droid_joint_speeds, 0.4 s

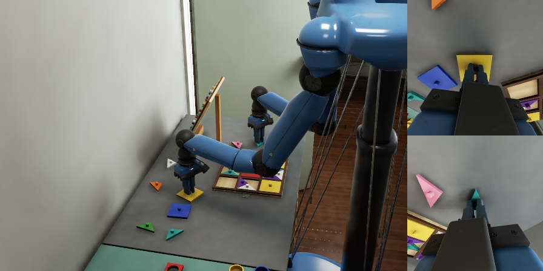R joints 29 -10 113 0 -104 10, 333 -357 821, 0 0 -100, -64 -77 0, 10. L joints -16 19 79 0 -98 -20, 533 83 822, 0 0 -100, -60 -80 0, 10. Torso joints 706. Base. Camera 60 1460 1858, 25 -84 -48, -97 -26 -4

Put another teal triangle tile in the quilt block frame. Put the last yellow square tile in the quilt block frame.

[0.00, 0.00, 0.00, 0.00, 0.00, 0.00, 1.00, 0.00, 0.00, 0.13, 0.00, -0.13, 0.00, 1.00, 0.000, 0.000, 0.000, 0.000]
